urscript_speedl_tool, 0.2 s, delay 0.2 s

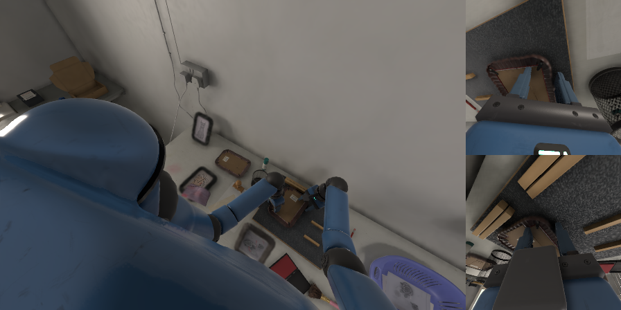R 359 859 319, -23 97 4, 41 14 -90, 48. L 202 859 312, 15 98 -8, -41 14 90, 48. Base. Camera 1746, 0 81 58, 100 0 0

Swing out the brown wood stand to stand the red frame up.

speedl(in_tool([-0.019, -0.008, -0.052, 0.02, 0.06, -0.02]), a=5) # right
rq_move(106) # right
speedl(in_tool([-0.046, 0.002, -0.201, 0.10, -0.07, -0.31]), a=5) # left
rq_move(86) # left
set_base([0.000, 0.000, 0.00])
